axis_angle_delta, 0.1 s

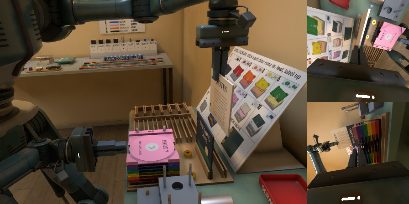R 364 17 84, 93 36 -2, -2 0 -100, 4. L 593 135 256, 0 -1 -100, -94 -35 0, 3. Base. Camera 603 -435 421, -28 88 -39, 96 29 -5

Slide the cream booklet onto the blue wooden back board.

right position: -0.5 -0.2 0.0; rotation: 0.08 -0.87 -0.48 0.1; gripper: 0.7
left position: 0.0 0.0 0.0; rotation: -0.41 -0.90 -0.17 0.1; gripper: 0.0
base: 0.0 0.0 0.0
